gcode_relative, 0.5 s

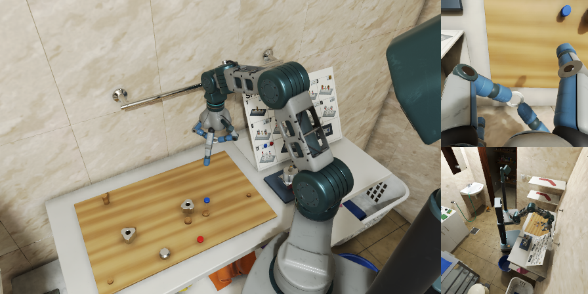R 491 -343 112, 0 0 -100, 98 22 0, 19, tips 0 -18 127, 102 0 154, 0 20 128, -102 0 154. Base. Camera 55 463 916, 34 -66 -67, -88 -47 2

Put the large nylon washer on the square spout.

G91 G1 X-7.8 Y33.6 Z93.3 A0.0 B0.0 C0.0 S4.1
